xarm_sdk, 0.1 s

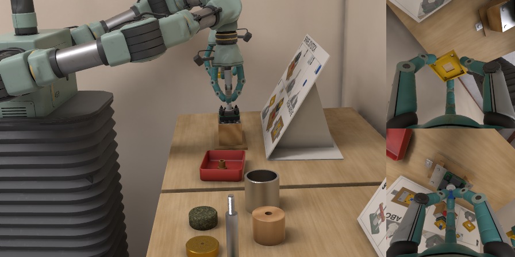R 587 -9 133, 0 0 -100, -6 100 0, 9, tips 0 -11 146, 11 7 146, -11 6 146. L 564 196 161, 0 0 -100, 6 -100 0, 57, tips 0 29 146, 34 -20 147, -34 -21 147. Base. Camera 639 -1348 471, -11 95 -30, 99 10 -5
right.set_servo_cartesian([586.6, -9.1, 132.8, -179.9, 0.1, -176.3])
right.set_gripper_position(53)
right.move_thumb(0.0, -11.5, 146.1)
right.move_index(11.2, 6.6, 146.4)
right.move_middle(-11.1, 6.4, 146.3)
left.set_servo_cartesian([564.1, 196.4, 160.6, 179.9, -0.1, 3.6])
left.set_gripper_position(339)
left.move_thumb(0.0, 29.2, 146.4)
left.move_index(34.2, -20.3, 146.7)
left.move_middle(-34.4, -20.6, 146.6)
base.move(0.0, 0.0, 0.0)

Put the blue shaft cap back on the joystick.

right.set_servo_cartesian([586.4, -9.3, 119.6, -179.9, 0.0, -176.3])
right.set_gripper_position(0)
right.move_thumb(0.0, 4.3, 137.5)
right.move_index(-8.6, -3.9, 133.4)
right.move_middle(8.8, -4.9, 132.7)
left.set_servo_cartesian([564.1, 196.3, 160.7, 179.9, -0.1, 3.6])
left.set_gripper_position(250)
left.move_thumb(0.0, 24.0, 145.0)
left.move_index(18.3, -15.1, 142.7)
left.move_middle(-18.5, -16.4, 142.6)
base.move(0.2, 0.0, 0.0)
